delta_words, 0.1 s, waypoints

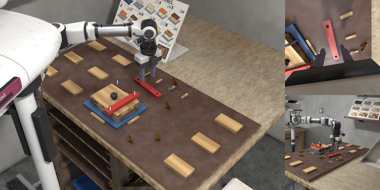R 25 876 1203, -1 100 -1, 79 1 61, 48. Base. Camera 1837, 0 63 77, 100 0 0

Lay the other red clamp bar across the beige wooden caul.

R down 4 away 1 tipaway 0 B500500500
